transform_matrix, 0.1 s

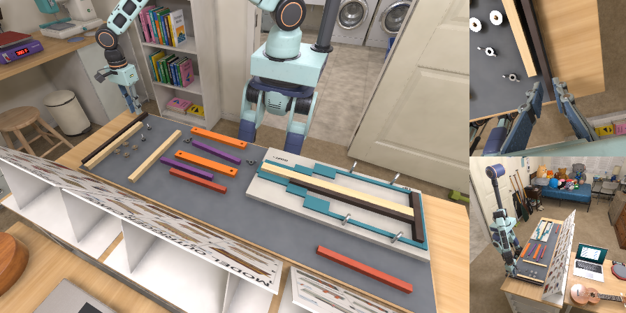R 384 -504 77, 0 0 -100, 1 -100 0, 22. Base. Camera 951 230 610, -64 -31 -71, -42 91 -1
matrix: 1.000 0.007 0.004 0.384 0.007 -1.000 0.005 -0.504 0.004 -0.005 -1.000 0.077; gripper: 0.022
base: 0.000 0.000 0.000

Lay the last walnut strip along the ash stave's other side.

matrix: 1.000 0.005 0.006 0.384 0.005 -1.000 -0.002 -0.504 0.006 0.002 -1.000 0.076
